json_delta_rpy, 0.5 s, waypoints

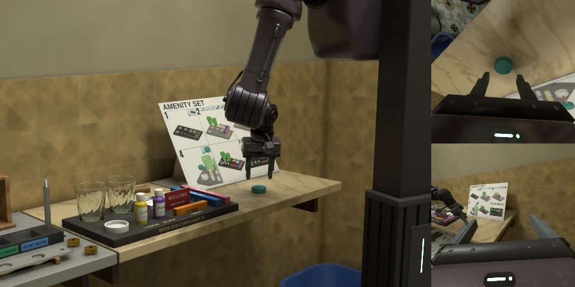R 358 -407 1039, 70 71 -7, 71 -70 -3, 110. L 409 83 857, 29 -12 -95, 39 92 0, 56. Base. Camera -1122 1030 1290, 87 -45 -18, -46 -89 0

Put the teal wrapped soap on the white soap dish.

{"right": {"position": {"x": -0.2, "y": 0.2, "z": 0.2}}, "left": {"position": {"x": -1.3, "y": -0.2, "z": -12.7}, "rotation": {"roll": -0.1, "pitch": 0.0, "yaw": 0.0}}, "base": {"forward": -0.1, "left": -0.2, "turn_left": 0.0}}
